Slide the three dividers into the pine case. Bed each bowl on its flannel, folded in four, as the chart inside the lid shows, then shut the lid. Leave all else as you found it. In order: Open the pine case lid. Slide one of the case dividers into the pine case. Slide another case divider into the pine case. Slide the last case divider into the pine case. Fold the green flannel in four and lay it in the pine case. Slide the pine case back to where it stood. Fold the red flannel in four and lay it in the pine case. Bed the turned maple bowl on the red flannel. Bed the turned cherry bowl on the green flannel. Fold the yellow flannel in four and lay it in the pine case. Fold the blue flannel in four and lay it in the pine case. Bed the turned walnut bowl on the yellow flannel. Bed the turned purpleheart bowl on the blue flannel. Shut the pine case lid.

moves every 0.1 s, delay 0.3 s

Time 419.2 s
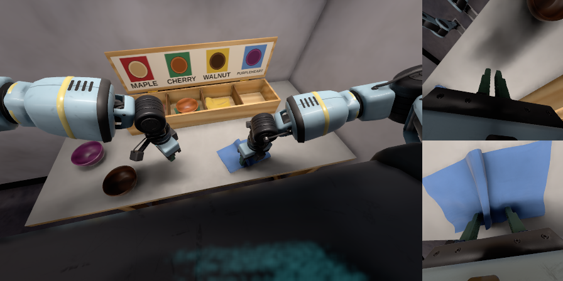C556 R539633317499600500592500539051e607541308 L463612310500600500427500569011e399527280 E488555

hold
R500501500500500500500
hold
R501501500500500500490
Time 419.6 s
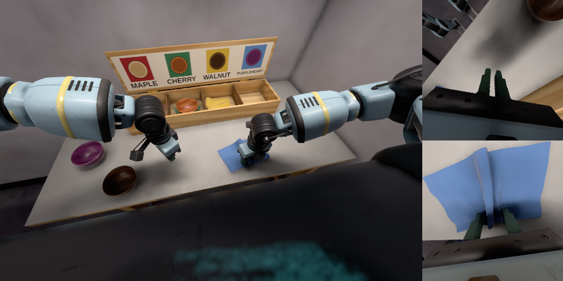C556 R539633317499600500592501539045e607541308 L463612310500600500427500569011e399527280 E488555

R501501500500500500490
R500501500500500500490
R500501499500500500497
hold
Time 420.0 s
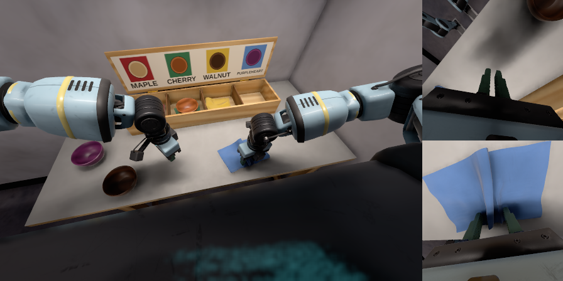C556 R539633317499600500592501539046e607541308 L463612310500600500427500569011e399527280 E488555

hold
hold
hold
hold
